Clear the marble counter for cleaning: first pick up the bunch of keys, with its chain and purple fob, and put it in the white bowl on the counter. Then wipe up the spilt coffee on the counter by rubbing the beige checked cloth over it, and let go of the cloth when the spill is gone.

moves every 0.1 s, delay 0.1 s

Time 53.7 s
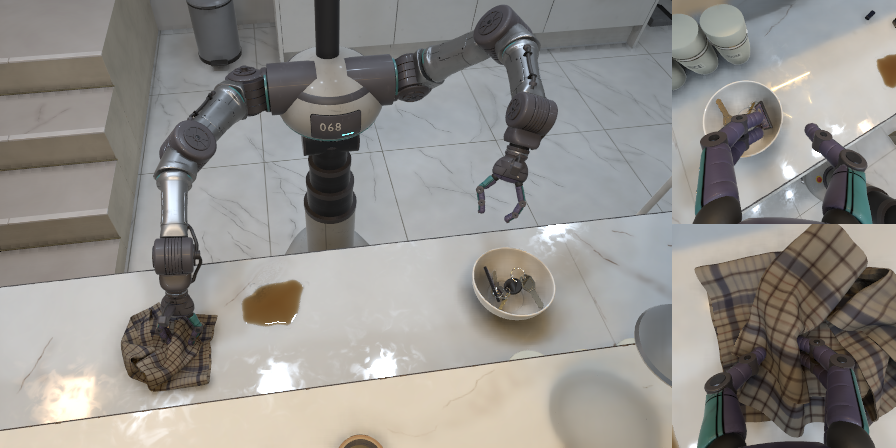C552 R429712352493589456400494504021t500480596i508512597m492513597e430665426 L568667390474577441409500541033t500523596i508478596m492478596e578633471

Rt500506500i500495500m500494500
Rt500505500i500495500m500494500
Rt500505500i500495500m500494500
Rt500506500i500494500m500494500
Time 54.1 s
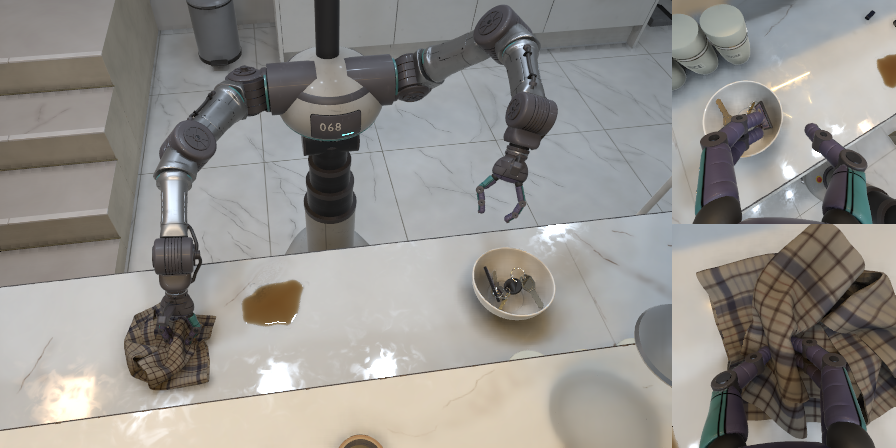C552 R429712352492589456400494504011t500485596i508507597m492508597e430665426 L568667390474577441409500541033t500523596i508478596m492478596e578633470

Rt500506500i500494500m500494500
R500502500t500506499i500494499m500493499
Rt500507499i500493499m500493499
R500502500t500507499m500498499
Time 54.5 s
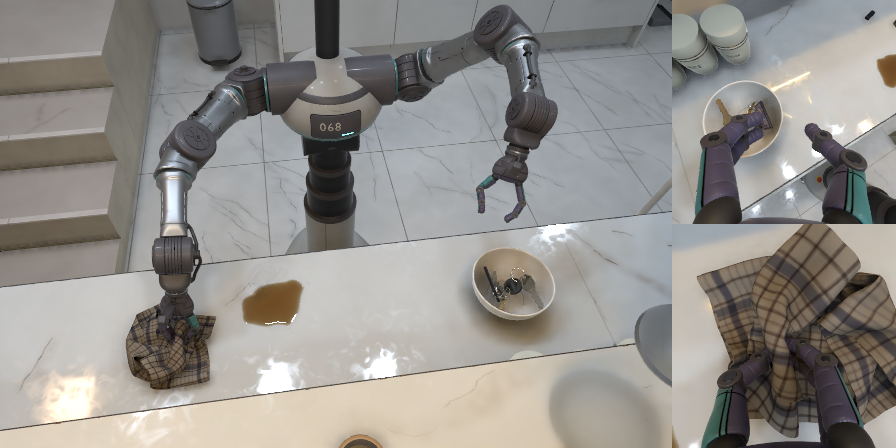C552 R429712352492589456400493504005t500488597i508503598m492505598e430665426 L568667390474577441409500541033t500523596i508478596m492478596e578633471

Rt500513494i500490495m500490495
Rt500523486i500481488m500481489
R500501500t500529479i500476483m500475484
hold
